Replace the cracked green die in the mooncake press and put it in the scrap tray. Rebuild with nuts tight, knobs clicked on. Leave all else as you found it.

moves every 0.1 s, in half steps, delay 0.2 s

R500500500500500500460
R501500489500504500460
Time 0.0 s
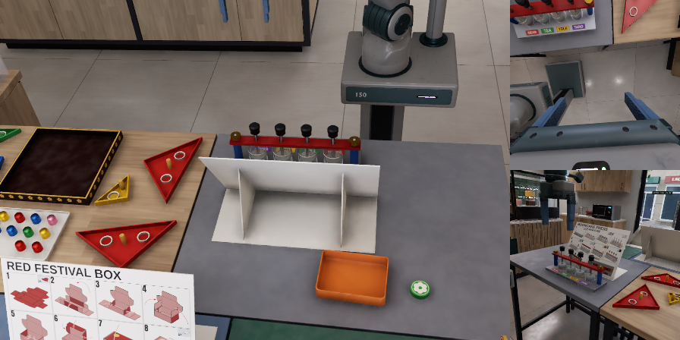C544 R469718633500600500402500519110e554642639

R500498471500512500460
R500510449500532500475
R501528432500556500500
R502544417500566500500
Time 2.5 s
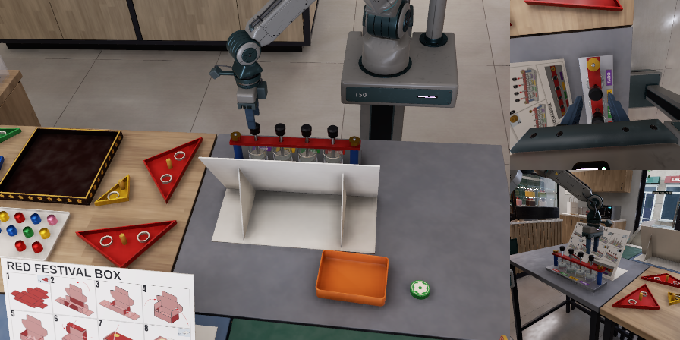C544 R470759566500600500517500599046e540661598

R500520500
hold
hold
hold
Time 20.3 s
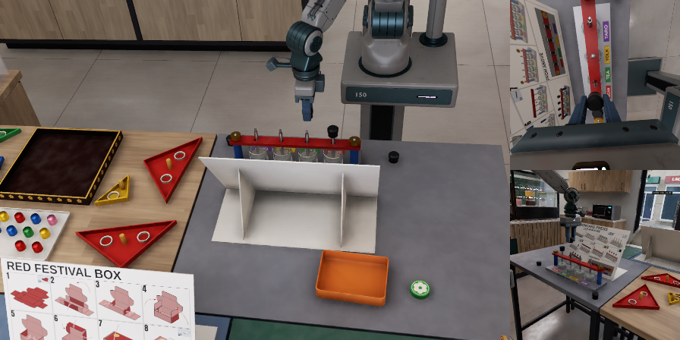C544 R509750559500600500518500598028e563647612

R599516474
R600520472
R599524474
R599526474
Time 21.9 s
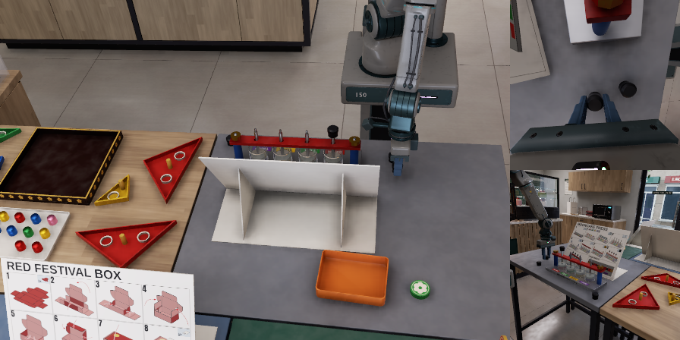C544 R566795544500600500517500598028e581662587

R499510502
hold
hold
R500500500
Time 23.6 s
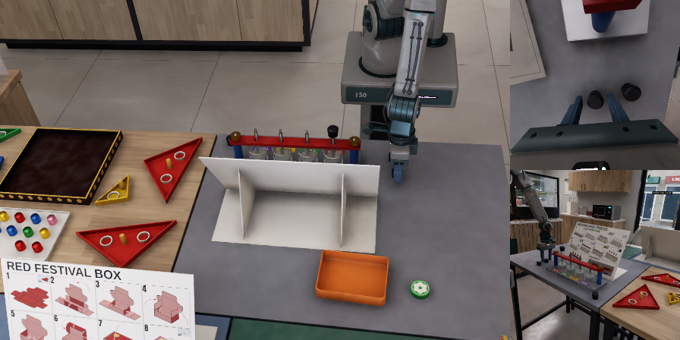C544 R566793544500600500517500598046e581660589

R470400508
R450410516
R428426521
R415440524
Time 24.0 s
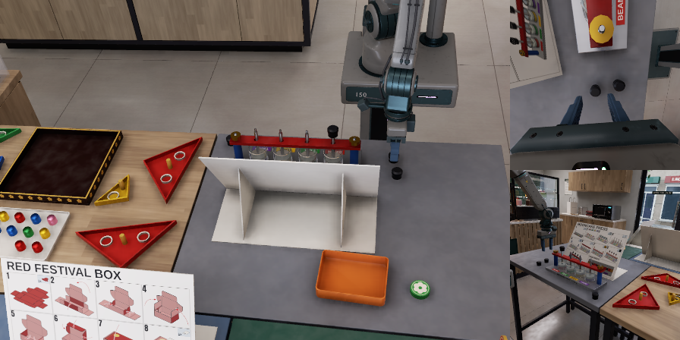C544 R559772546500600500517500598046e579651604

R407450527
R405456528
R402460529
R405466528
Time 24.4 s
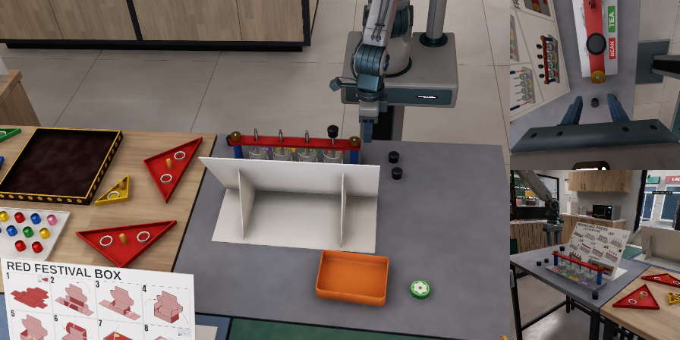C544 R540761551500600500518500598046e572647612

R423480521
R448496515
R474502508
hold
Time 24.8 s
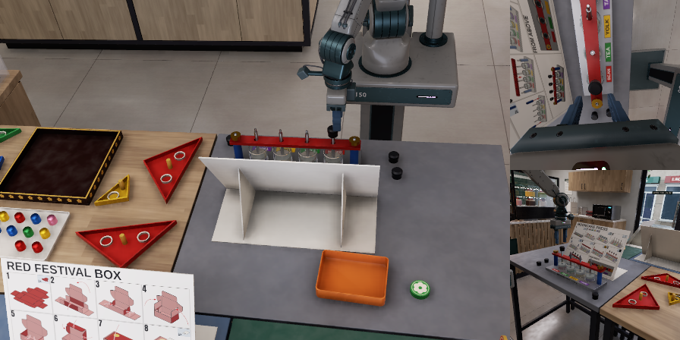C544 R524756556500600500517500598046e567647613

hold
hold
hold
R502522501
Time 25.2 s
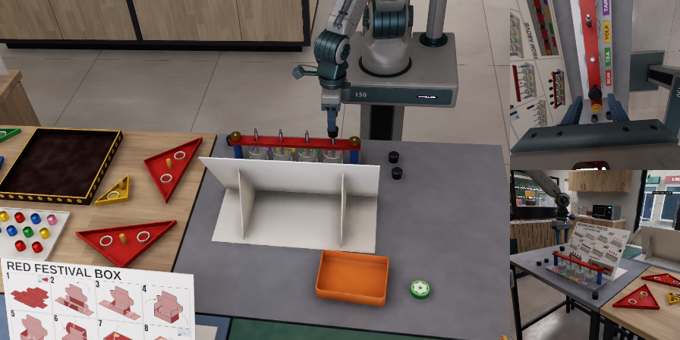C544 R523756556500600500517500598046e566647613

R502544501
R500548500
R500536500
R502520501
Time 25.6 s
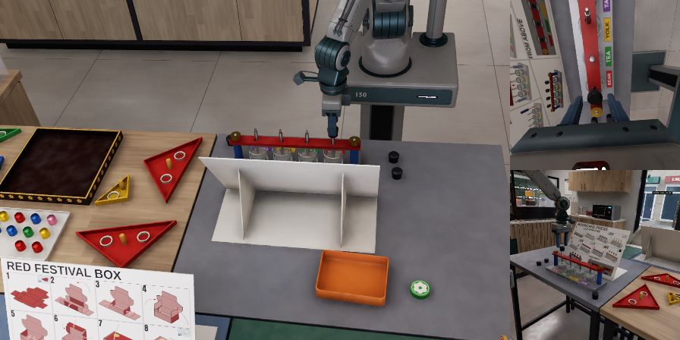C544 R523763556500600500518500598046e566648609

hold
hold
hold
R500500500500500500460
R500500500500500500460
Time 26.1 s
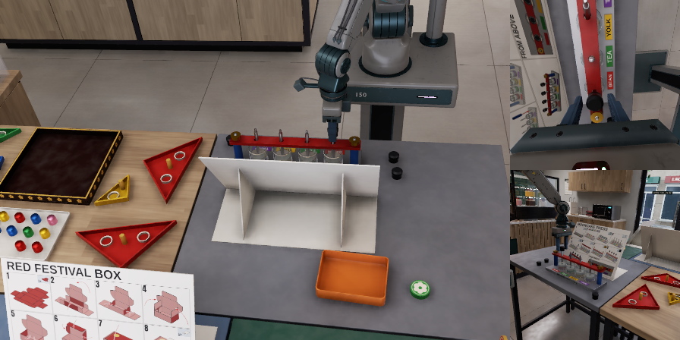C544 R523766557500600500518500598046e565649607

R500500500500500500460
R500500500500500500490
R500500500500500500490
R500500500500500500490
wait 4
R500476500
R500456500
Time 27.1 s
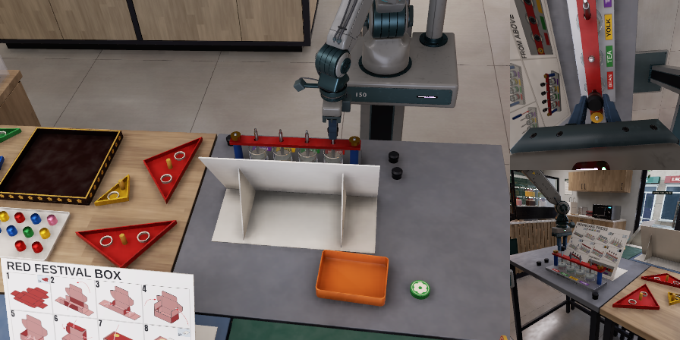C544 R523766557500600500518500598028e565649607

R500450500
R500458500
R498468499
R498474499
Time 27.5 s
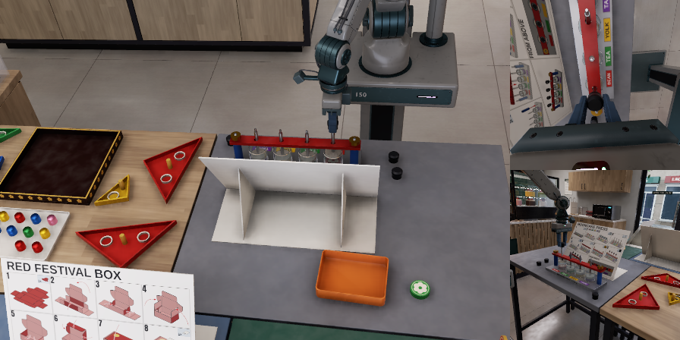C544 R523758557500600500517500598028e566647613

R500476500
R502476501
R513484500
R528494498
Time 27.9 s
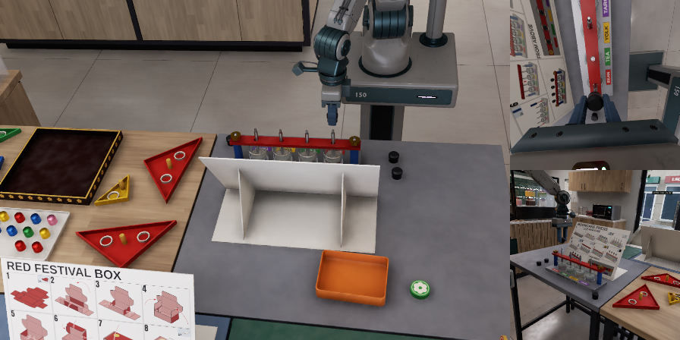C544 R523752557500600500518500598028e567645616

R553516496
R572538497
R584550496
R587554495
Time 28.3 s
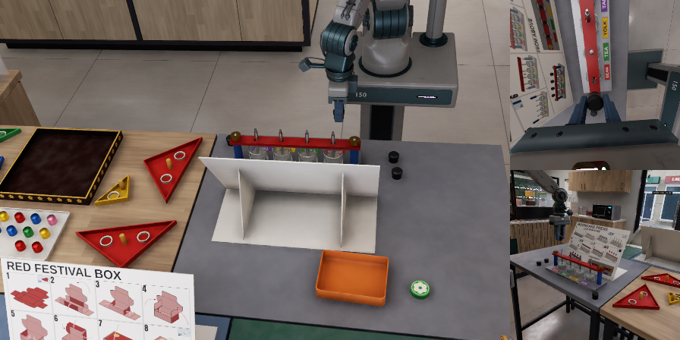C544 R531753556500600500518500598028e569645617

R587556495
R587556495
R586556497
R586558497
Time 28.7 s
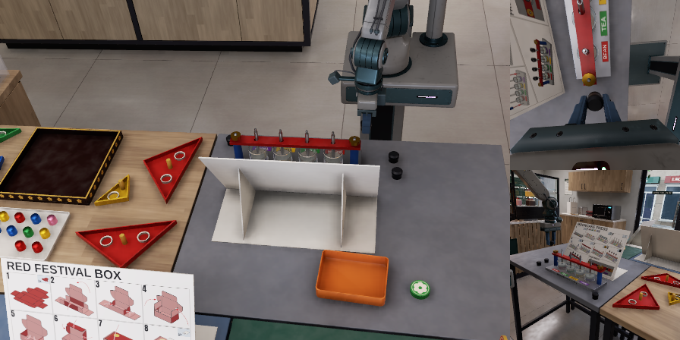C544 R550765555499600500518500598028e575646613

R582562495
R577566497
R563576497
R547582498
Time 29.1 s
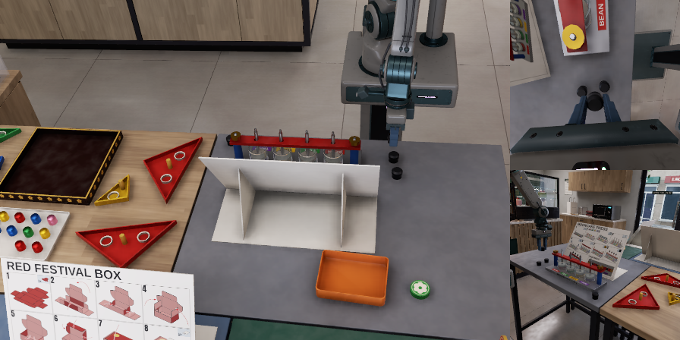C544 R568778554500600500517500598028e582651604

R525572499
R508556502
R501538503
R500524500
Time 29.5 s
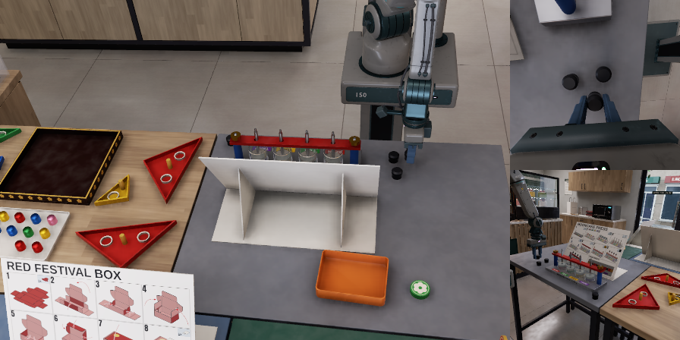C544 R576794553500600500518500598028e585659592

R500510500
hold
hold
R500500500
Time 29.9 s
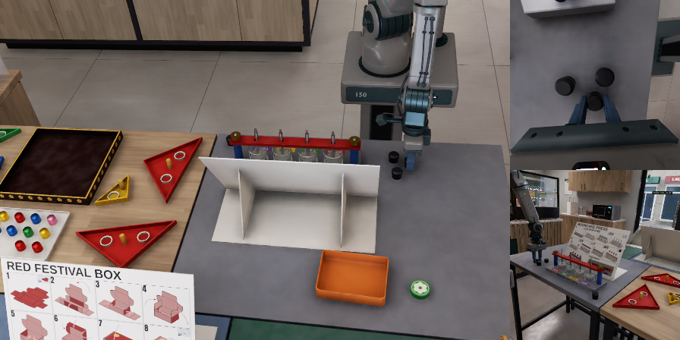C544 R576798554500600500518500598028e585660590

hold
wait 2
R500500500500500500518
hold
hold
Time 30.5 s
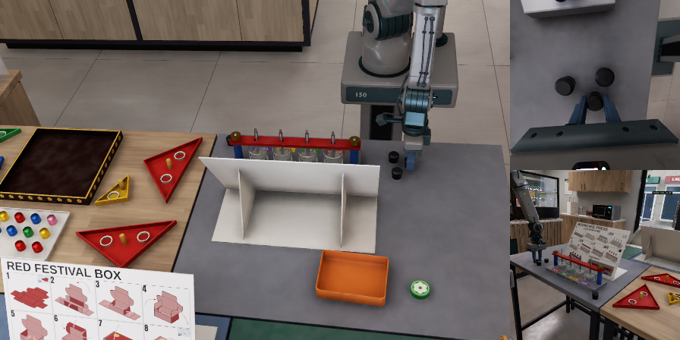C544 R576798554500600500518500598046e585660590

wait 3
R498478499
R498452499500504500500
R491426500500522500500
R480412499500544500500
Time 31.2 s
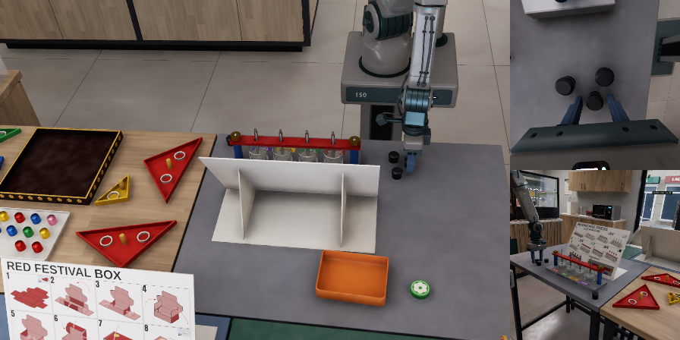C544 R576795553500600500518500598046e585657594

R462412500500558500500
R446422501500564500500
R429434500502568501500
R416444500502570501500
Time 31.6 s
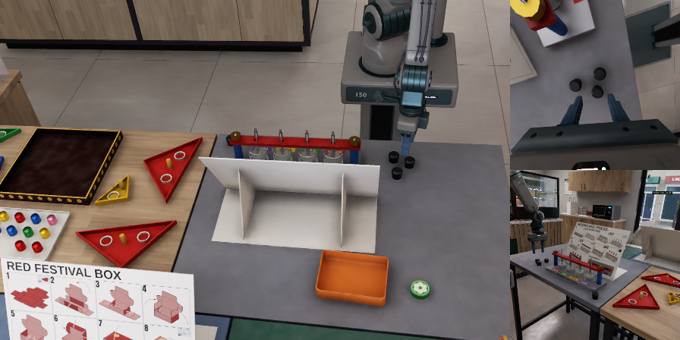C544 R570777554500600500549500587046e584649608

R409452501500568500500
R409458501499566502500
R413468501501566503500
R425482500502564501500
